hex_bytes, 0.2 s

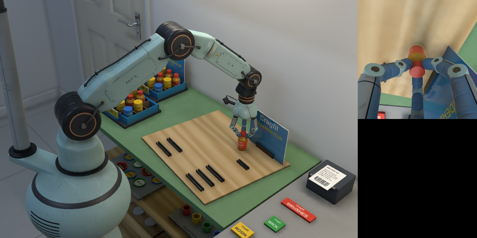R 251 978 1378, 1 100 0, 94 -1 34, 19, tips 0 -18 146, 15 8 146, -15 9 146. Base. Camera 1064, 0 55 83, 100 0 0

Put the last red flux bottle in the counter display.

800800800800800800F82800800800800800800800800800800800800
